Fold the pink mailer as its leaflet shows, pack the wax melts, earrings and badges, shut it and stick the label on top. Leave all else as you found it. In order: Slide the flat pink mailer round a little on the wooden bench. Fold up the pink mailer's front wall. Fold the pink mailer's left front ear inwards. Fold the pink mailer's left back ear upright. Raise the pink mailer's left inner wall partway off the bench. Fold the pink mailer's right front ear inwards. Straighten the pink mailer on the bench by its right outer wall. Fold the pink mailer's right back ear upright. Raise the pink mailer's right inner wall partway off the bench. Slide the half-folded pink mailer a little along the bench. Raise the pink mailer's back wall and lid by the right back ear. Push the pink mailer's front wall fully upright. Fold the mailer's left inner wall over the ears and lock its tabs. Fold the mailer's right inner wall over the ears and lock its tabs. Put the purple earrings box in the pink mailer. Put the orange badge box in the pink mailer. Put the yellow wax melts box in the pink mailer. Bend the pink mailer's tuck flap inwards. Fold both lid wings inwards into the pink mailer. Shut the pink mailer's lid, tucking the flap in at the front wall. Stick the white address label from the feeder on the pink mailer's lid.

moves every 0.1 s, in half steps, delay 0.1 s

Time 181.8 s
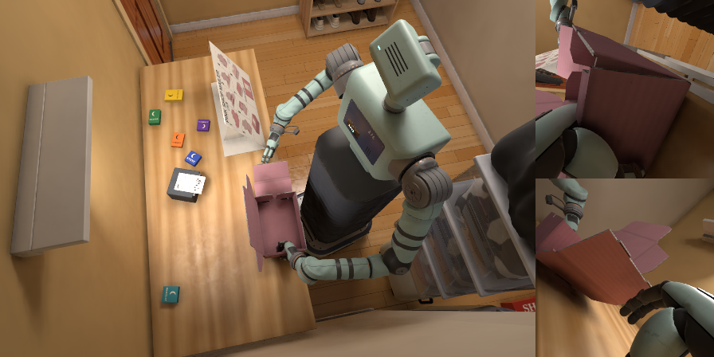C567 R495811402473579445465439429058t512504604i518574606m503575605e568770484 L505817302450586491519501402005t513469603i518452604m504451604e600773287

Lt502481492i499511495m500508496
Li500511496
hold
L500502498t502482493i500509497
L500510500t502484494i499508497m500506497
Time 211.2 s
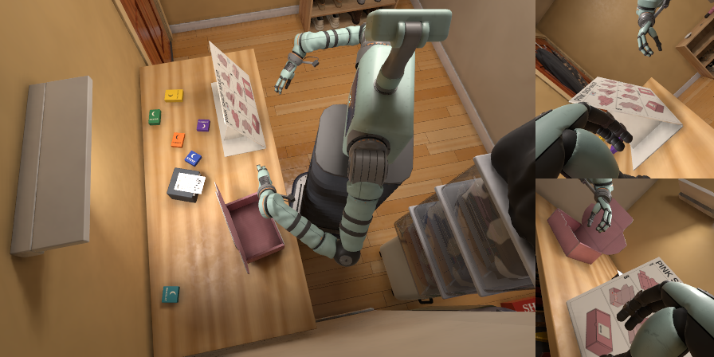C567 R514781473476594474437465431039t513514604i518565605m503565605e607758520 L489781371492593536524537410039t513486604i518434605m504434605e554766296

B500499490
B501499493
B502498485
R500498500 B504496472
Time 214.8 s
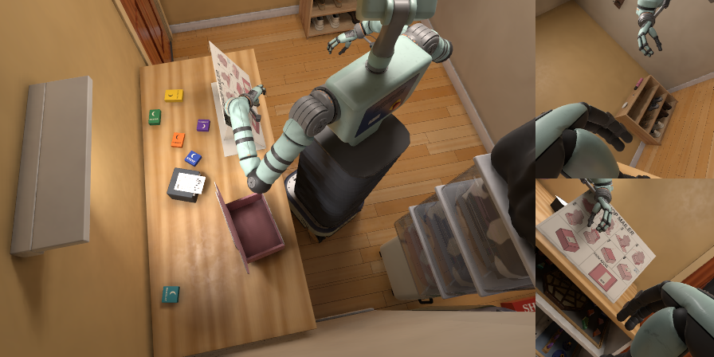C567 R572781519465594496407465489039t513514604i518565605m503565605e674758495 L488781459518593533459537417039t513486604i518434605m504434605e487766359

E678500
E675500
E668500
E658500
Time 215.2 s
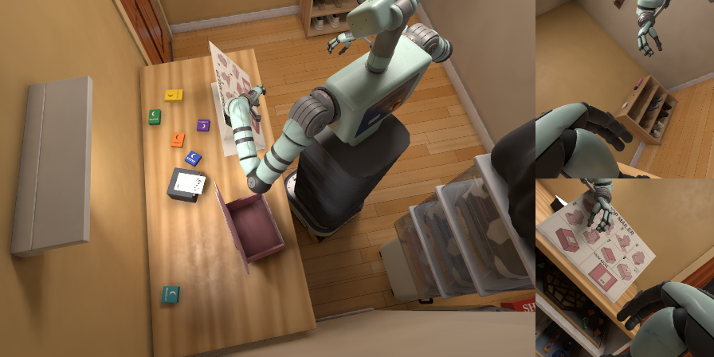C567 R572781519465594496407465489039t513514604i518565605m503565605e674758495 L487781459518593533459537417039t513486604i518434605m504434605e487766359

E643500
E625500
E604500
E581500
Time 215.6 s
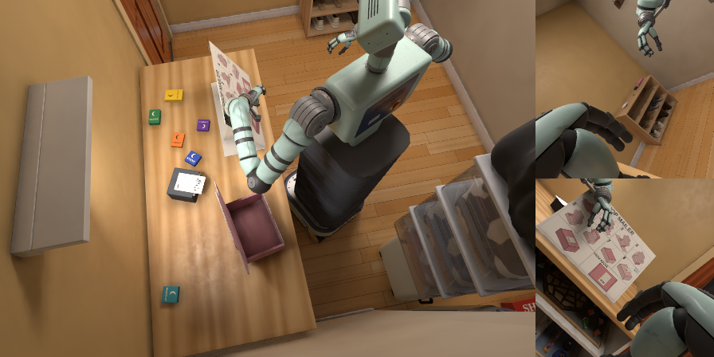C567 R572781519465594496407465489039t513514604i518565605m503565605e674758495 L487781459518593533459537417039t513486604i518434605m504434605e487766359

E555500
hold
hold
hold
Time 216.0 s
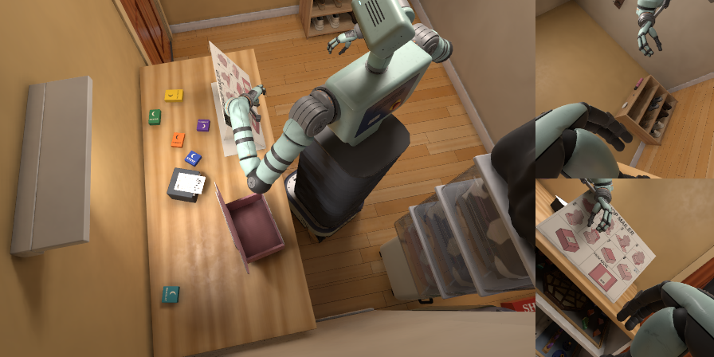C567 R572781519465594496407465489039t513514604i518565605m503565605e674758495 L487781459518593533459537417039t513486604i518434605m504434605e487766359

hold
hold
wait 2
L485460464t500504500i500496500m500496500
L467422430t500510500i500491500m500491500
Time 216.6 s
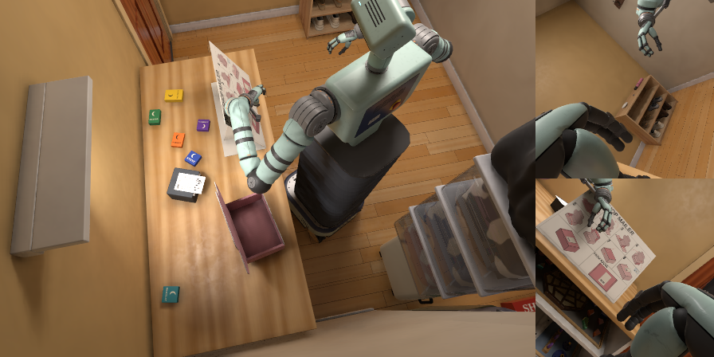C567 R572781519465594496407465489039t513514604i518565605m503565605e673758495 L487780458518593533459537417039t513486604i518434605m504434605e486764356

L464410419t500515500i500486500m500486500e481432435
L464408419t500516500i500488500m500485500e490432439
L464408419498498500500i500490500m500490500e496430440
L465410421496496501500t500505500e503430444
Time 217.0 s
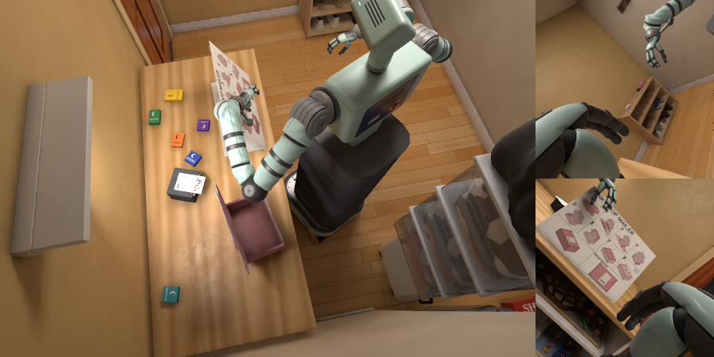C567 R572781519465594496407465489039t513514604i518565605m503565605e674758495 L480763442518593533459537417067t513500605i518421605m504421605e483752345

L460410424494492501500e504432450
L453412429494490501500
L433424447491490502500
L410436473491490502500
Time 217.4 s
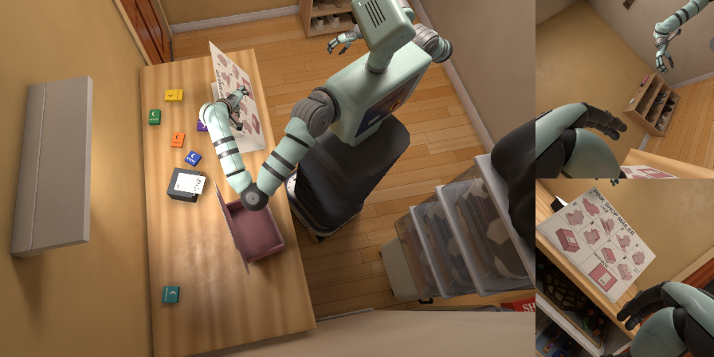C567 R572781519465594496407465489039t513514604i518565605m503565605e674758495 L469742424514594530465533412077t513505605i518416605m504416605e483734333

L392464507494490501500
L386490536493490503500
L387508554491488504500
L391518561493488505500
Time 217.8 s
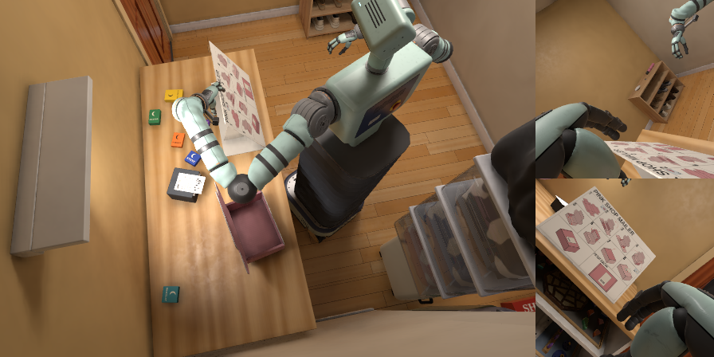C567 R572781519465594496407465489039t513514604i518565605m503565605e674758495 L448736425512596526470528409077t513505605i518416605m504416605e473725339

L400532561493488505500
L409550557493486505500
L429574549495486505500
L451596541495488505500
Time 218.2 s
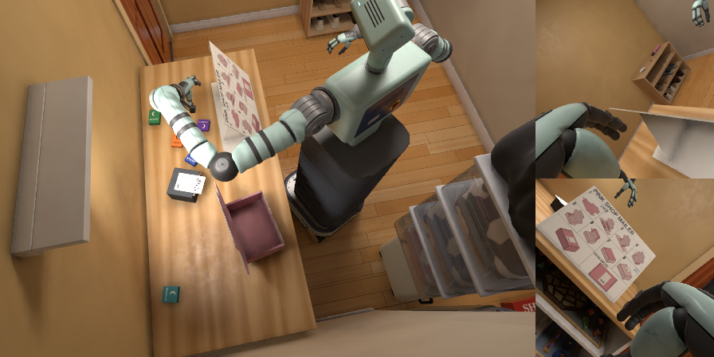C567 R572781519465594496407465489039t513514604i518565605m503565605e674758495 L426744438509597521477522405077t513505605i518416605m504416605e461721355

L473610531493488507500
L491618523493488507500
L502620519493488505500
L507622518493488505500
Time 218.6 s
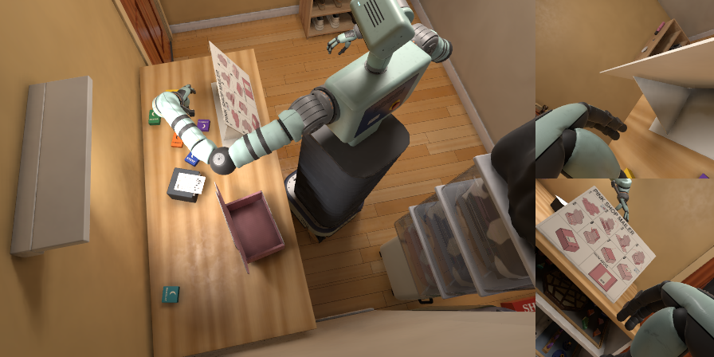C567 R572781519465594496407465489039t513514604i518565605m503565605e674758495 L418772446504599516486516402077t513505605i518416605m504416605e461737365

L507622516495490503500
L505614513497494504500
L504568509498498502500
L504520503
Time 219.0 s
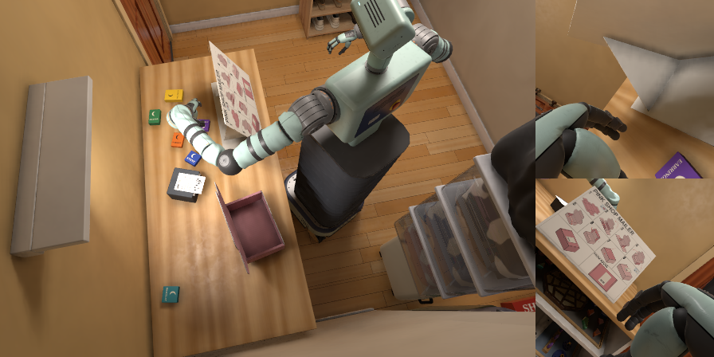C567 R572781519465594496407465489039t513514604i518565605m503565605e674758495 L419797449502599512491513401077t513505605i518416605m504416605e464748370

hold
hold
hold
hold
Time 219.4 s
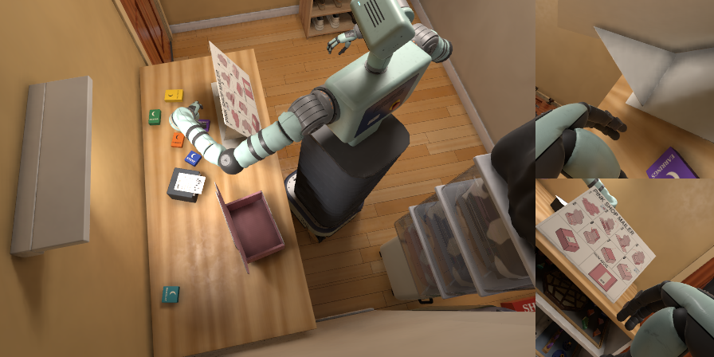C567 R572781519465594496407465489039t513514604i518565605m503565605e674758495 L419798449502599512491512401077t513505605i518416605m504416605e464748370

L500496500
hold
hold
hold
L504524503
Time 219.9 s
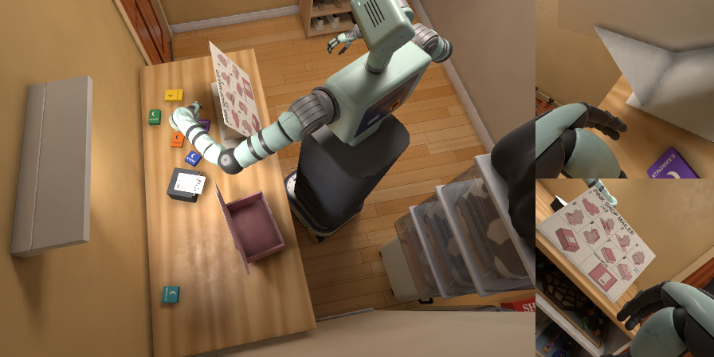C567 R572781519465594496407465489039t513514604i518565605m503565605e674758495 L419798449502599512491512401077t513505605i518416605m504416605e464748370

L503554507
L502564509
L502560509
L503546507500498502500
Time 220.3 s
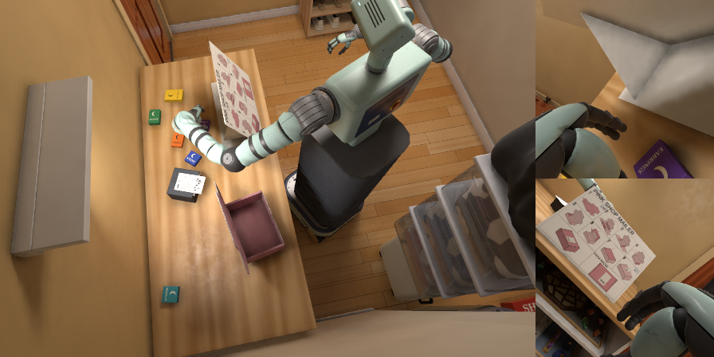C567 R572781519465594496407465489039t513514604i518565605m503565605e674758495 L419808451502599512491512401077t513505605i518416605m504416605e466753375

L504530503
L502524500
L500520500
L502512498
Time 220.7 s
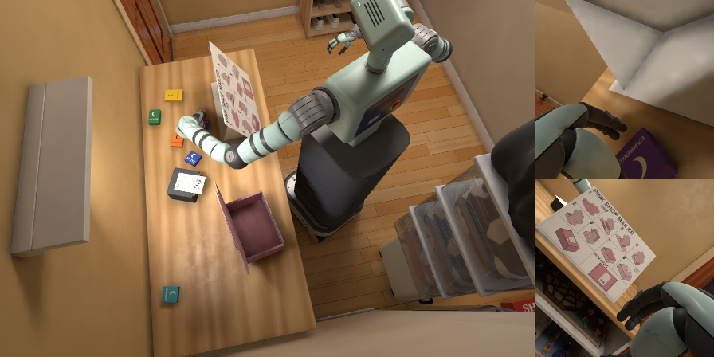C567 R572781519465594496407465489039t513514604i518565605m503565605e674758495 L419818452501599512492512401077t513505605i518416605m504416605e468757380

L502502498
hold
Lt500497500i500503500m500503500
Lt500492500i500509500m500509500
Lt500489500i500512500m500512500
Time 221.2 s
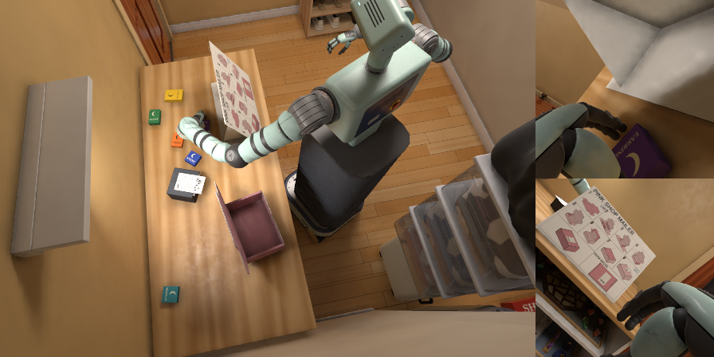C567 R572781519465594496407465489039t513514604i518565605m503565605e674758495 L419819452501599512492512401073t513504605i518418605m504418605e468758380

Lt500489500i500511500m500512500
Lt500489500i500511500m500512500
Lt500489500i500512500m500512500
Lt500497500i499500500m500499500
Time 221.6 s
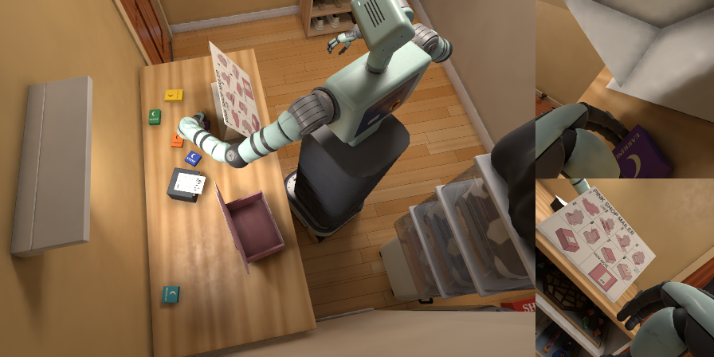C567 R572781519465594496407465489039t513514604i518565605m503565605e674758495 L419819452501599512492512401051t513494605i518430606m504430606e468758380

Lt500492500i500501500m500499500
Lt500487499i500503499m500500499
Lt500489499i500505499m500503499
Lt500489499i500508499m500505499
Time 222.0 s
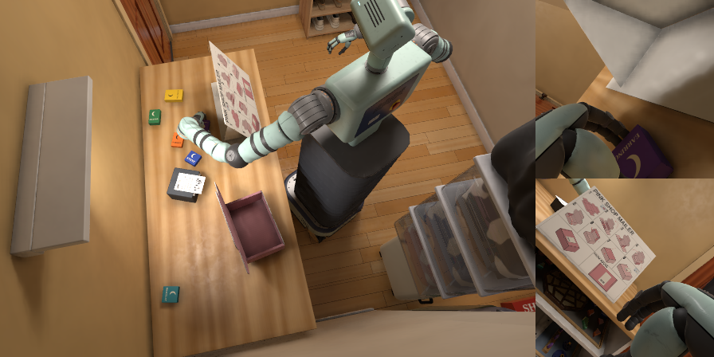C567 R572781519465594496407465489039t513514604i518565605m503565605e674758495 L419819452501599512492512401051t513493605i518429606m504429606e468758380

Lm500506499
hold
hold
L501444494
L500392488
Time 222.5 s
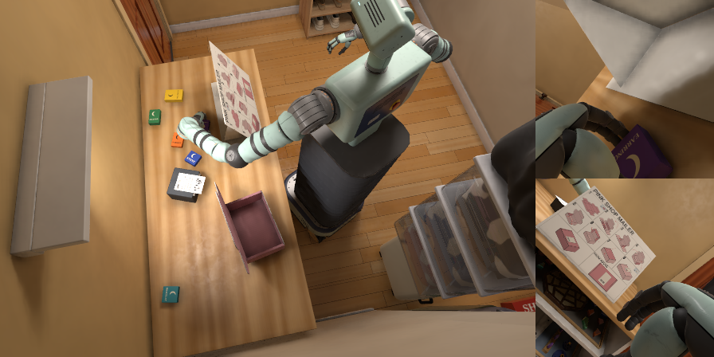C567 R572781519465594496407465489039t513514604i518565605m503565605e674758495 L419818452501599512492512401050t513493604i518430605m504430605e468756378

L503376484
L505374485
L505374487
L505376487
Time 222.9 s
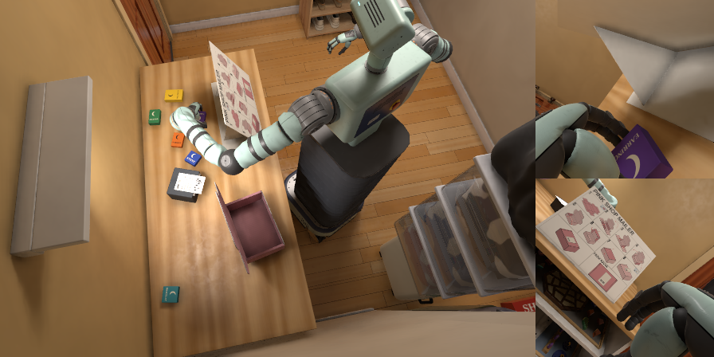C567 R572781519465594496407465489039t513514604i518565605m503565605e674758495 L419791449500599512492512401050t513493604i518430605m504430605e463743367

L505376487
L505374485
L508376483500496498500
L509378477500492498500
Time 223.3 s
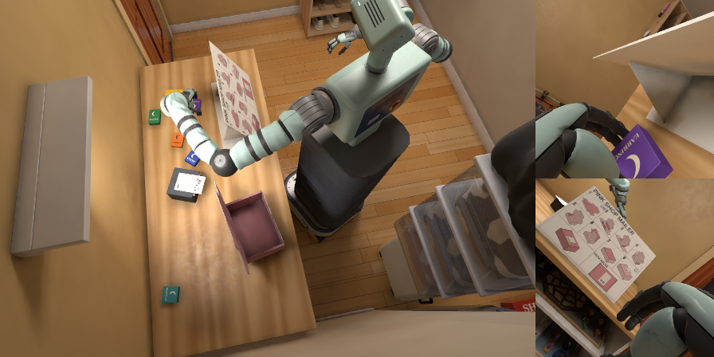C567 R572781519465594496407465489039t513514604i518565605m503565605e674758495 L420768446500599512492512401050t513493604i518430605m504430605e460731361

L516386462500490500500
L526398444500490500500t501489499
L536422424500490498500e541458429
L546448407500490498500e555502421
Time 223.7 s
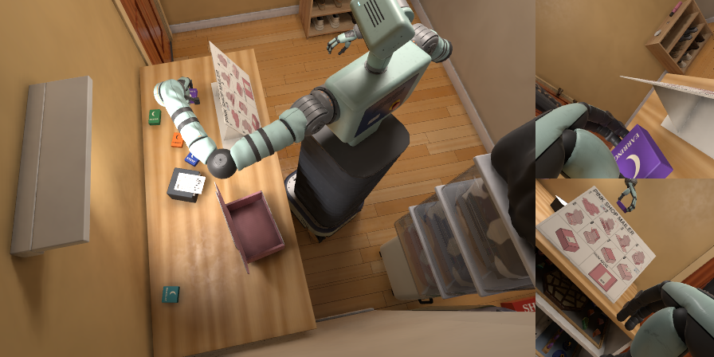C567 R572781519465594496407465489039t513514604i518565605m503565605e674758495 L423743438500599512499512401050t513493604i518430605m504430605e463714352

L548470394500490500500e565536422
L550482388500490500500
L550488386498488498500
L550494388498488498500
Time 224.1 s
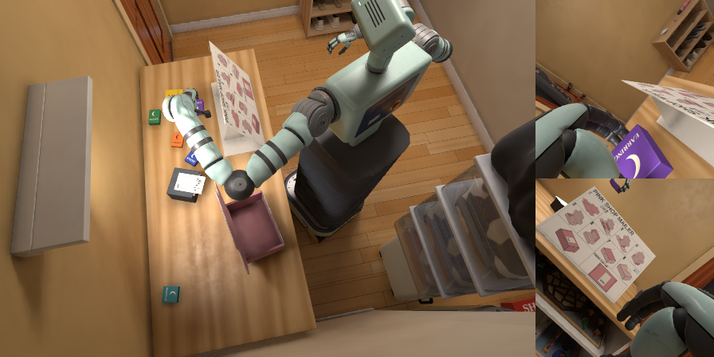C567 R572781519465594496407465489039t513514604i518565605m503565605e673757494 L434735413498599513508513401050t513493604i518430605m504430605e481722331

L551500390498490500500
L553510390498490500500
L556528397498488498500
L558544406498488498500
